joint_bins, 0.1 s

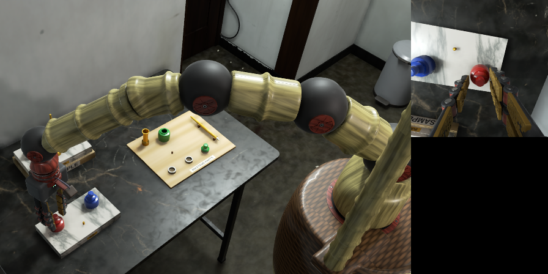R joints -48 61 15 51 0 53 29, 559 584 824, 0 1 -100, -32 95 1, 38. Torso joints 266. Base. Camera -181 818 1899, 49 -50 -71, -63 -77 11

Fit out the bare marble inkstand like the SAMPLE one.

128 126 128 129 128 129 128 74 128 128 128 128
